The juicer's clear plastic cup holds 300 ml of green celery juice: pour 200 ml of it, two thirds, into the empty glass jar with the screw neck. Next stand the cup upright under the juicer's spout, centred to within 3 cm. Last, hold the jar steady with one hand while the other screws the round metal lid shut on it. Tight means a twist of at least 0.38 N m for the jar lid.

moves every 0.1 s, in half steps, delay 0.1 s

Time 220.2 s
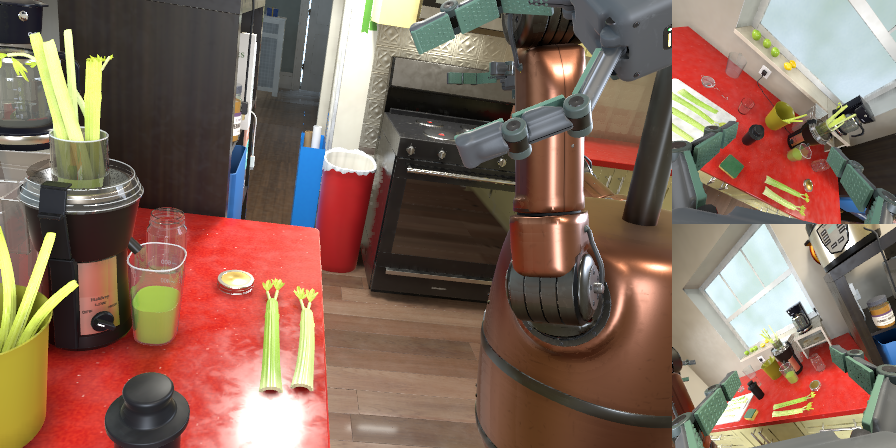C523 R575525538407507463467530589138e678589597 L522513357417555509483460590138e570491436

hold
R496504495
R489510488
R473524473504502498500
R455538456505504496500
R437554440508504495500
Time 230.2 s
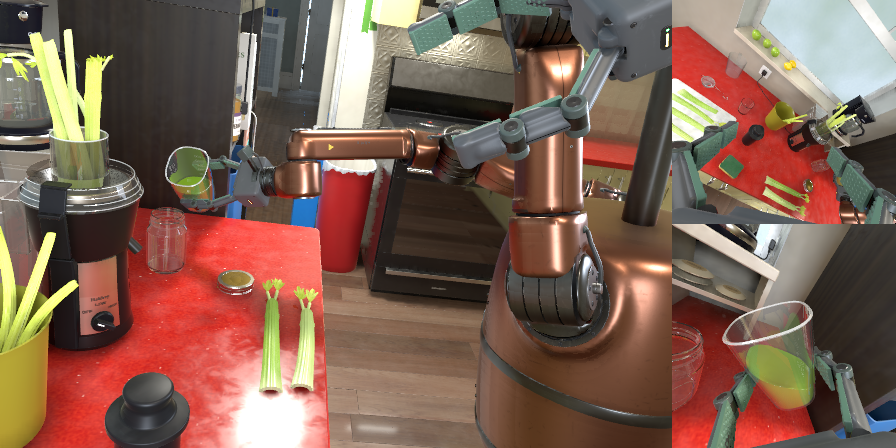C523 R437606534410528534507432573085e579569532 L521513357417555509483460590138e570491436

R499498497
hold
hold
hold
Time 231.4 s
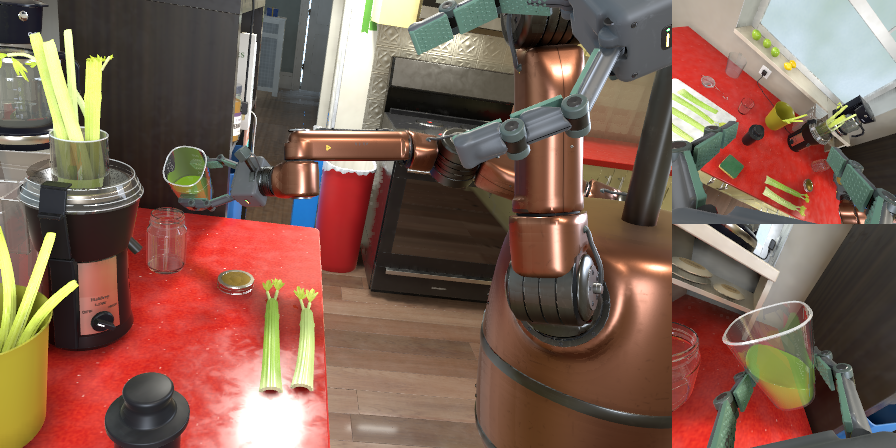C523 R436606534410527535507431572085e579569531 L522513357417555509483460590138e570491436

R502498494504500501500
R501498484510500499500
R499500468517500499500
R498500456523500498500
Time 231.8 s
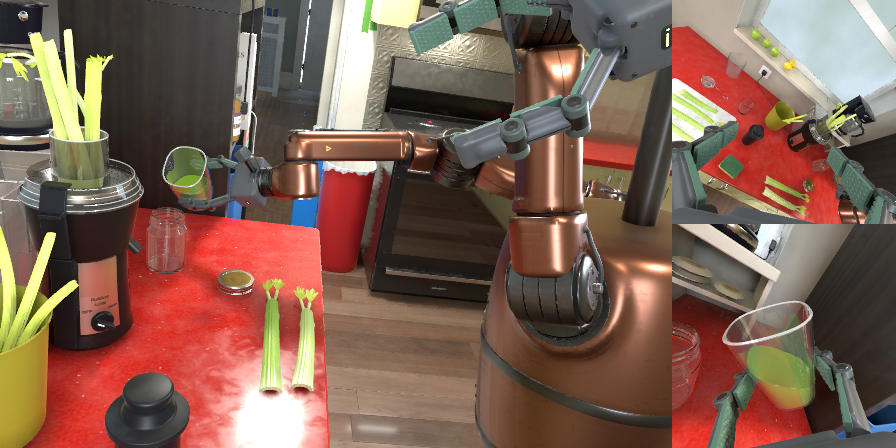C523 R436606533410527535507429571085e579569530 L522513357417555509483460590138e570491436

R497500450527500499500
R497496450530502498500
R497490460530500498500
R499484468527500499500
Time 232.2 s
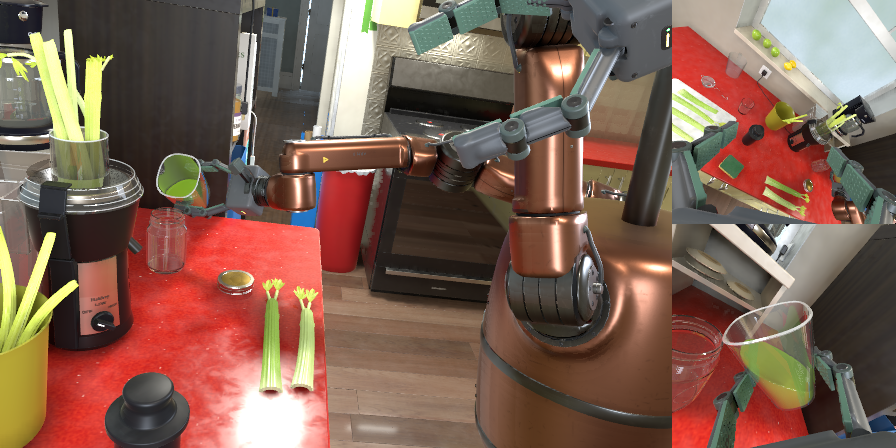C523 R435606526411523539506420560085e576570522 L521513357417555509483460590138e569491436

R499482483524500499500
R500484488523500498500
R502486497520500499500
R502490497517500499500
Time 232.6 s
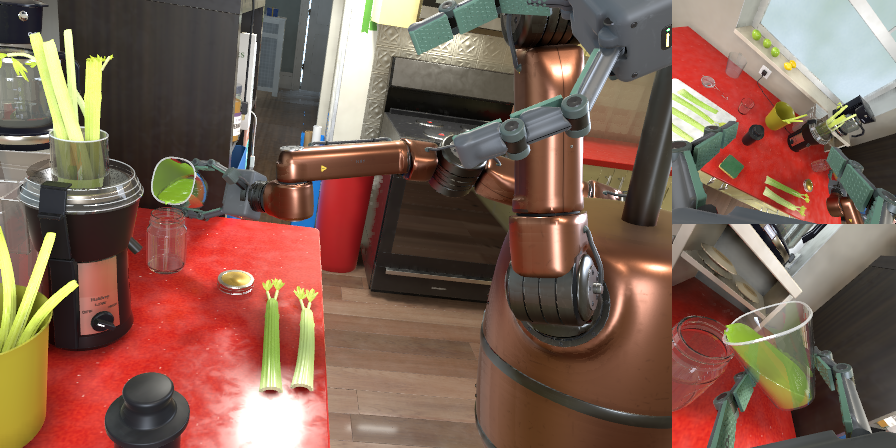C523 R435604522411518542505412547085e575570516 L521513357417555509483460590138e569491436

R503492499512500500500
R502492501510500499500
R502492501507500500500
R502492501508500498500
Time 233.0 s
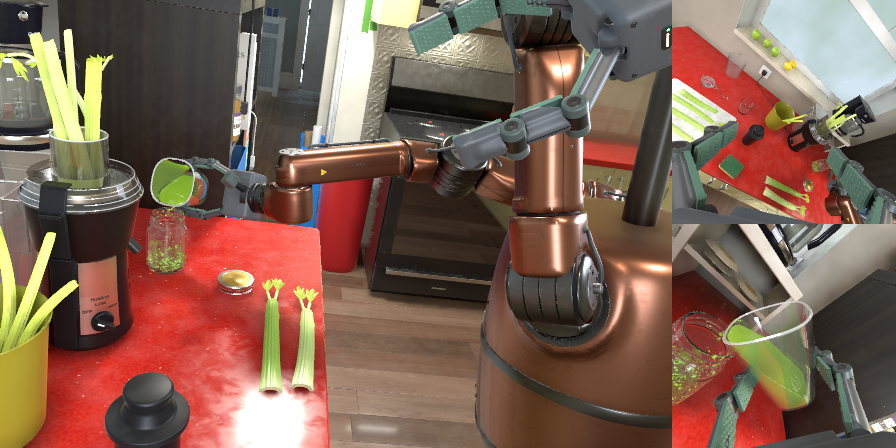C523 R435603521411514543504408539085e575570515 L521513357417555509483460590138e570491436

R502492501509500501500
R502492501509500501500
R502494501509500501500
R503492499508500498500
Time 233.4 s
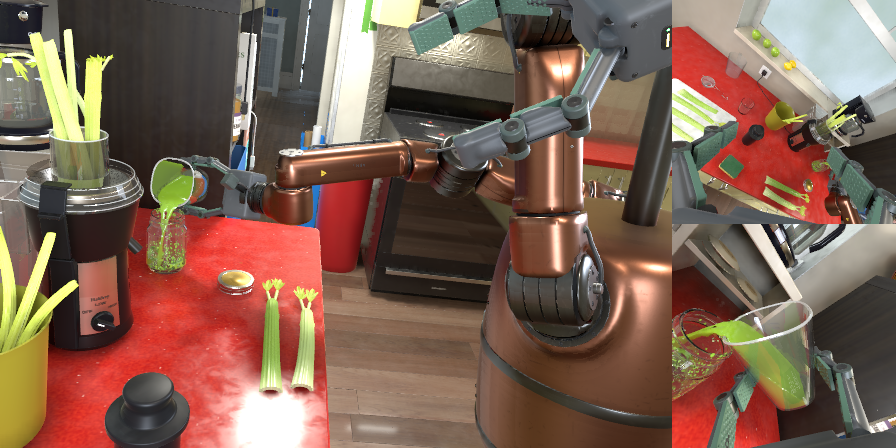C523 R435602521411513544504406535085e575570514 L522513357417555509483460590138e570491436

R501492498508500498500
R501492498507500500500
R501494498507500500500
R501494498509500501500
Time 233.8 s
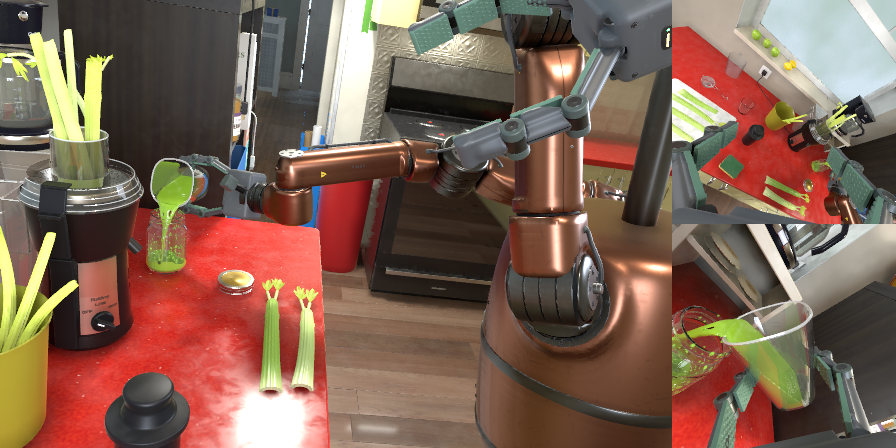C523 R435602521411512544503405531085e575569513 L522513357417555509483459590138e570491436

R501494498510500499500
R502494497
R502492497507500500500
R502492497507500500500
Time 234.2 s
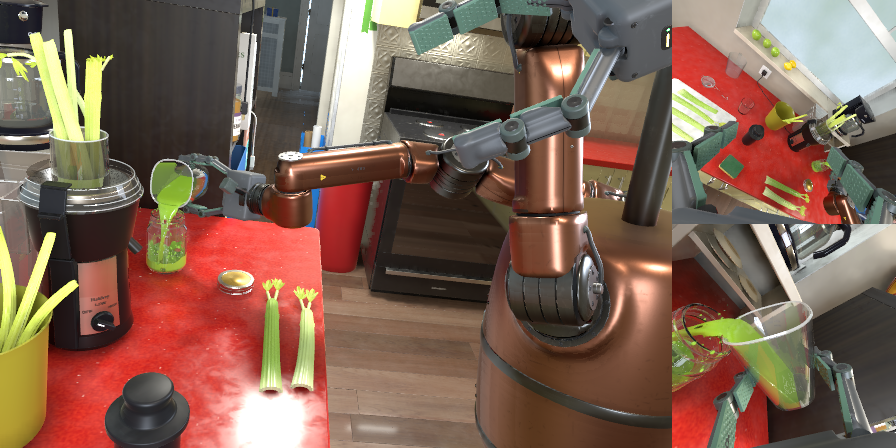C523 R435601521411509545503403526085e575570512 L522513357417555509483460590138e569491436

R501494498510500499500
R501494498
R501494498507502500500
R503492499507500500500
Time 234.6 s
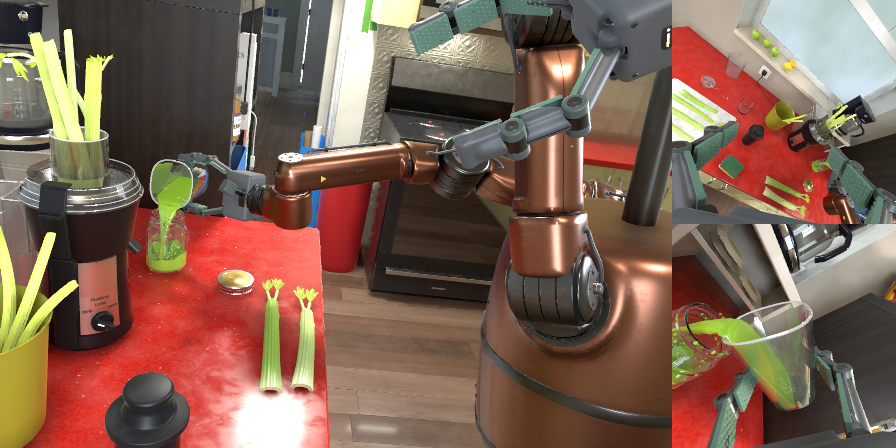C523 R435600521411508545502402521085e575569512 L522513357417555509483460590138e569491436

R503494499510500499500
R503494499
R500496500506500499500
hold
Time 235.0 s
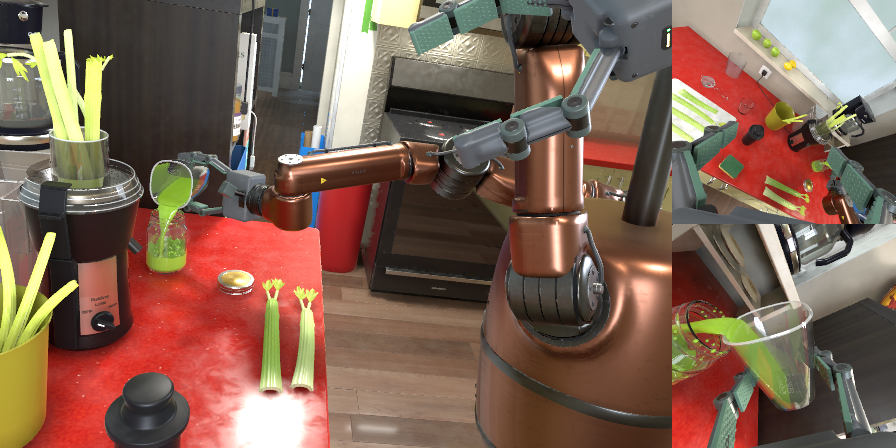C523 R435599520411506546502401517085e575569511 L522513357417555509483460590138e570491436

R501496498502500501500
hold
hold
hold
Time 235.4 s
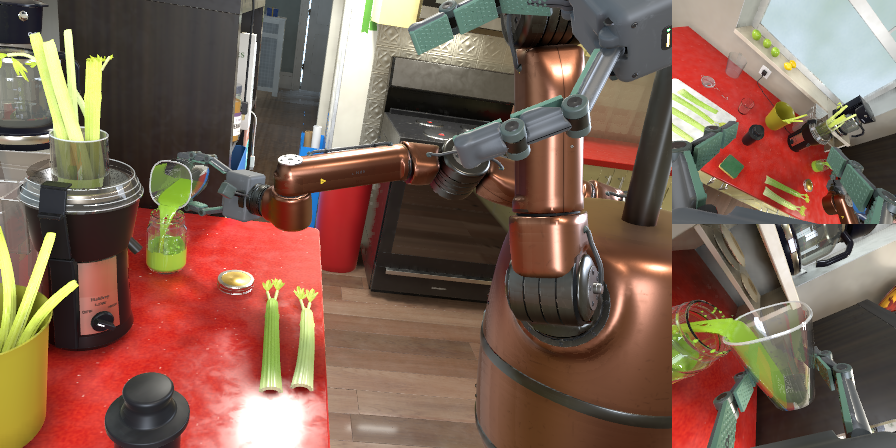C523 R435599520411506546502401515085e575569510 L522513357417555509483460590138e570491436

R500502500493500500500
R500506500486500500500
R502510501475500502500
R502514504465500503500
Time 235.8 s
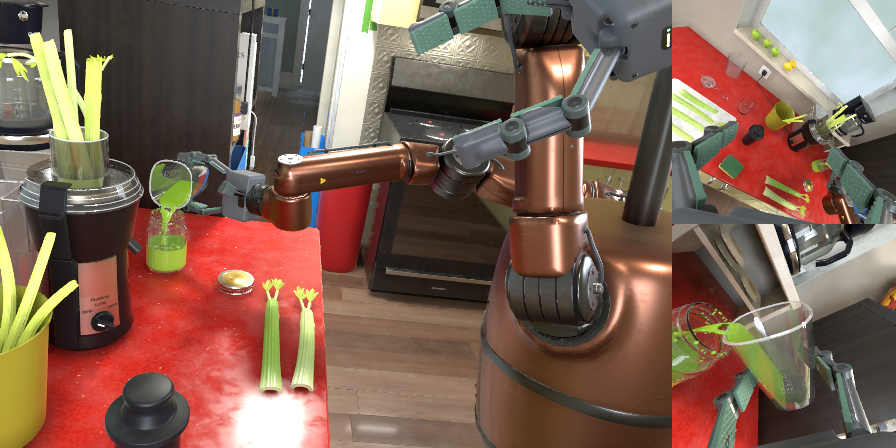C523 R435600520411507546502402519085e575570511 L522513357417555509483459590138e570491436

R502518504459500504500
R502522508455500504500
R502524511455500504500
R503524517456500505500
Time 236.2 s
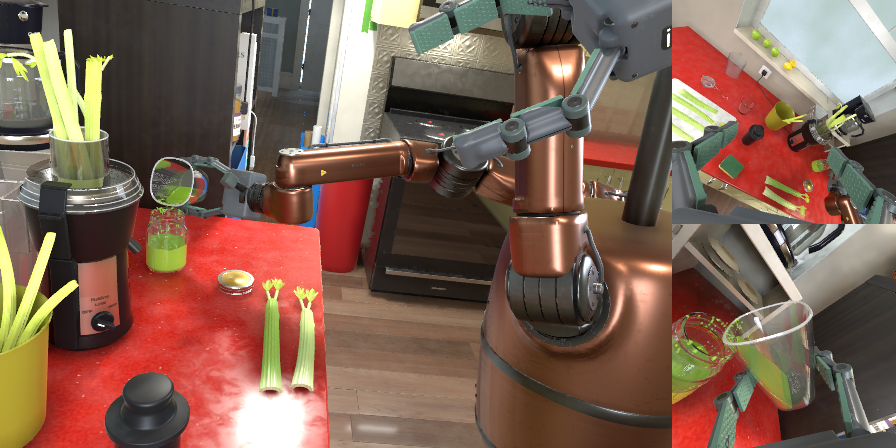C523 R435603521411515543504408540085e575570514 L522513357417555509483459590138e570491436

R502522518462500504500
R502518516469498504500
R502510511480500501500
hold
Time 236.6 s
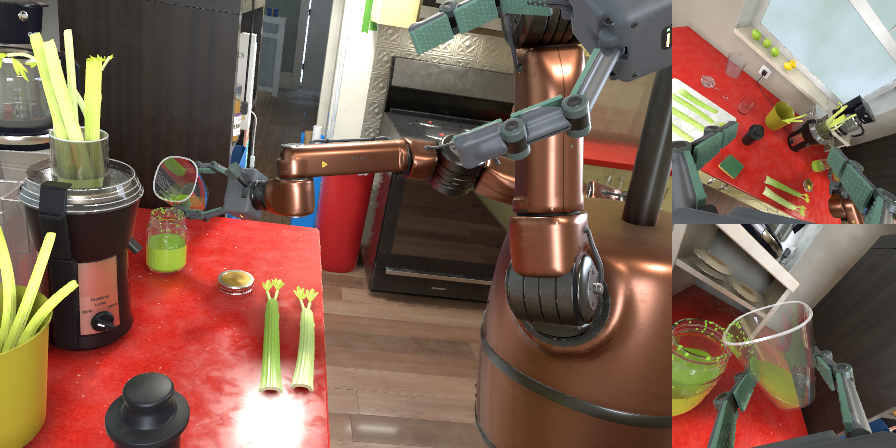C523 R435607524411522539506420560085e576571521 L522513357417555509483459590138e570491436

R501500503
hold
hold
hold
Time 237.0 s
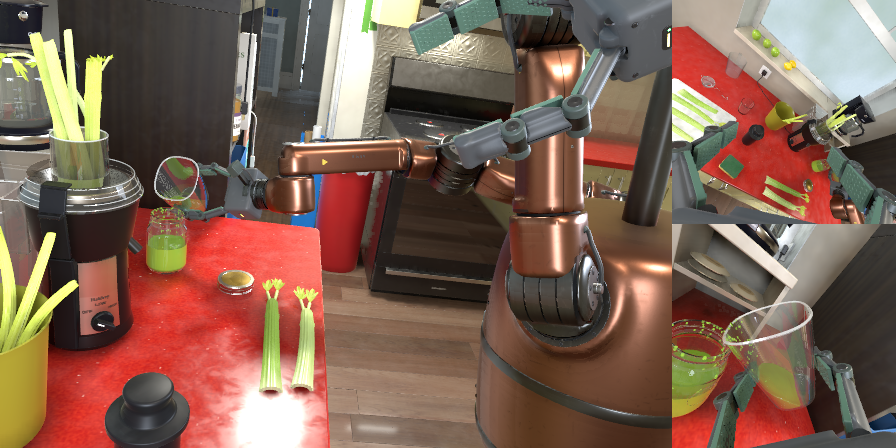C523 R435608524411524538506423563085e576571522 L522513357417555509483459590138e570491436

hold
hold
hold
hold
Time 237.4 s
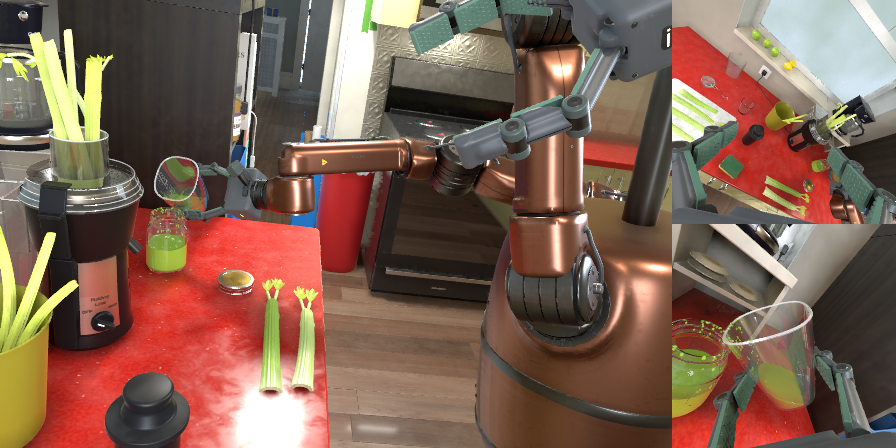C523 R435608524411524538506423563085e576571522 L522513357417555509483459590138e570491436

hold
hold
hold
hold
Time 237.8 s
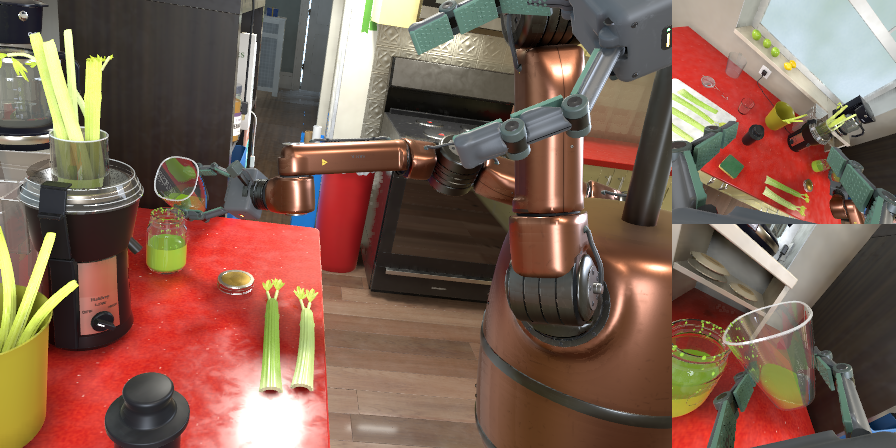C523 R435608524411524538506423563085e576571522 L522513357417555509483460590138e570491436

hold
hold
hold
hold
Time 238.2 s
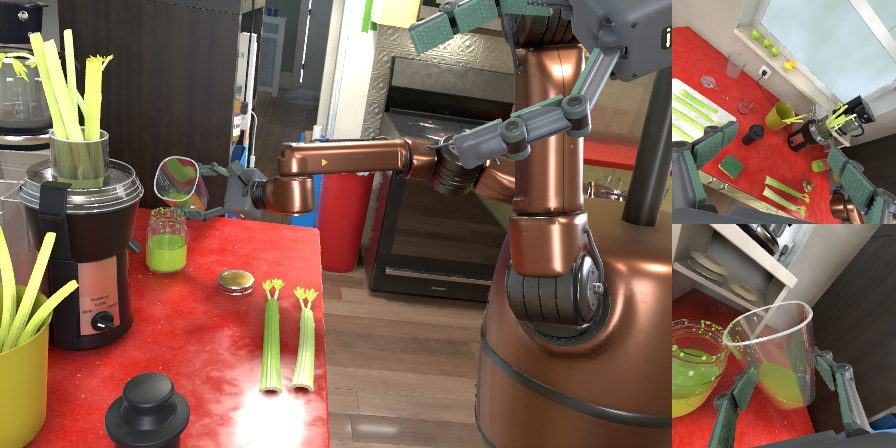C523 R435608524411524538506423563085e576571522 L522513357417555509483460590138e570491436

hold
hold
hold
hold
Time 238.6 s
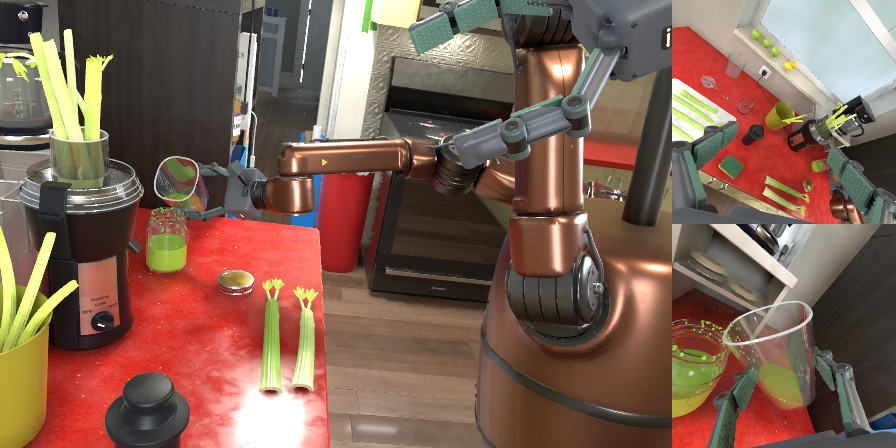C523 R435608524411524538506423563085e576571522 L522513357417555509483459590138e570491436

hold
hold
hold
hold
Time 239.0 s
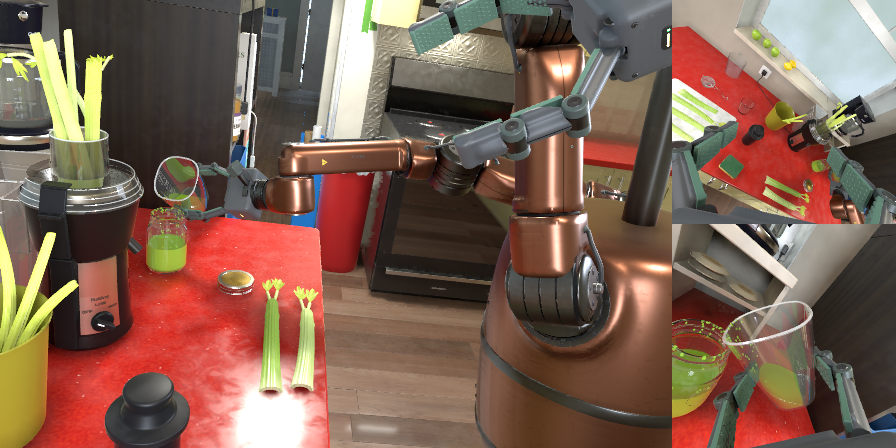C523 R435608524411524538506423563085e576571522 L522513357417555509483459590138e570491436

hold
hold
hold
hold
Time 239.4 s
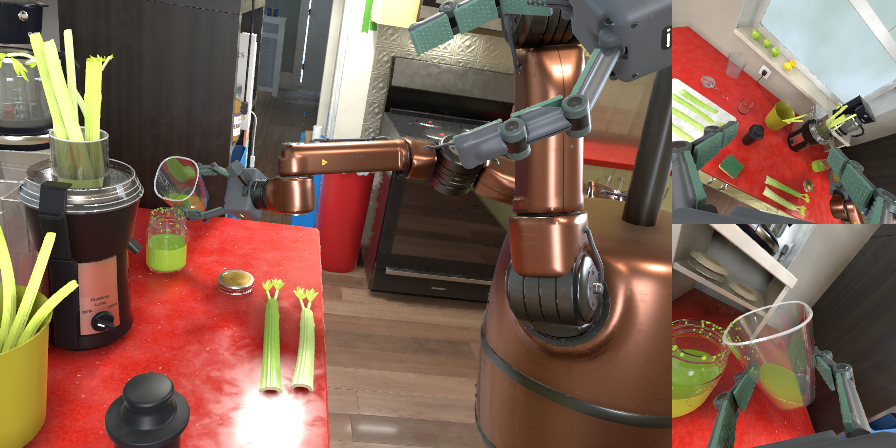C523 R435608524411524538506423563085e576571522 L522513357417555509483459590138e570491436

hold
hold
hold
hold
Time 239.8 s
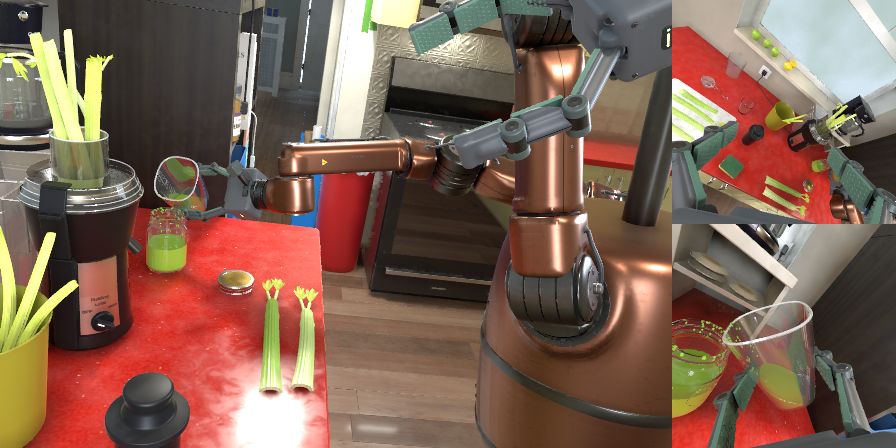C523 R435608524411524538506423563085e576571522 L522513357417555509483459590138e570491436

hold
hold
hold
hold
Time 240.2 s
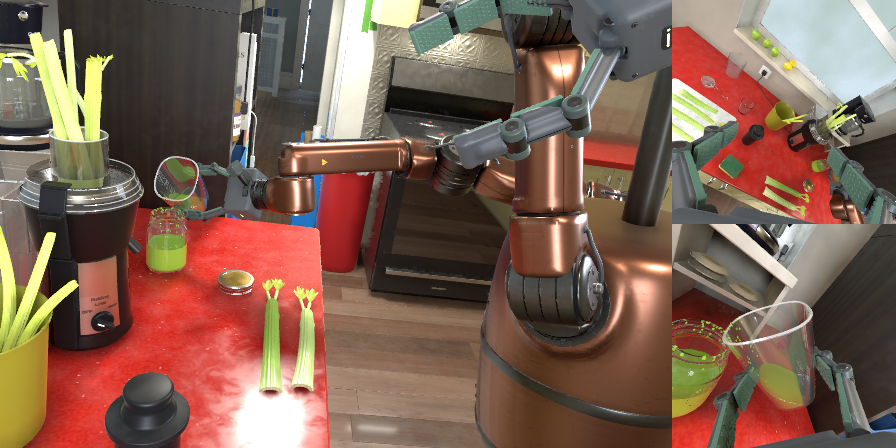C523 R435608524411524538506423563085e576571522 L522513357417555509483459590138e570491436

hold
hold
hold
hold
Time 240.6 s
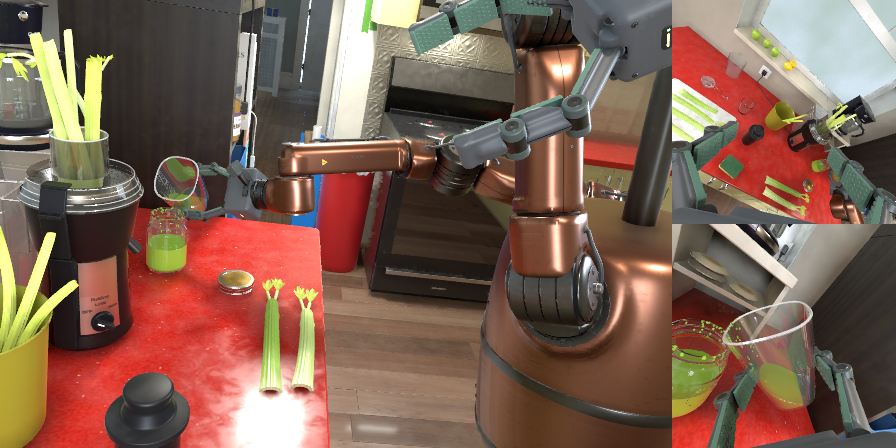C523 R435608524411524538506423563085e576571522 L522513357417555509483459590138e570491436

hold
hold
hold
hold
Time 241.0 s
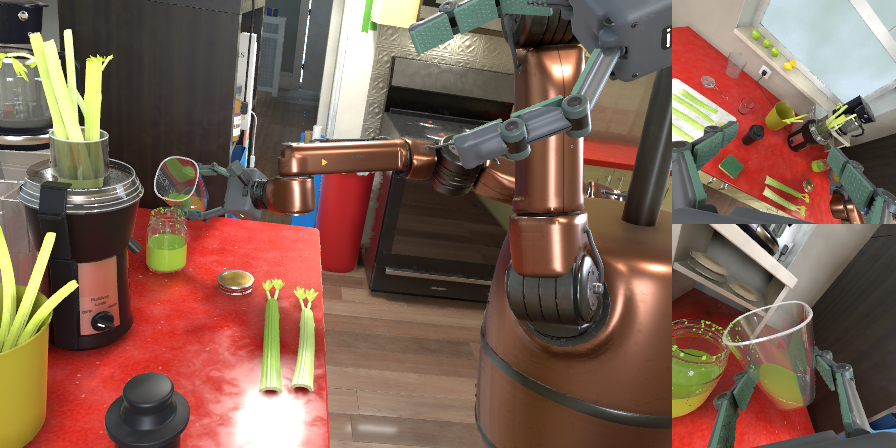C523 R435608524411524538506423563085e576571522 L522513357417555509483459590138e570491436

hold
hold
hold
hold
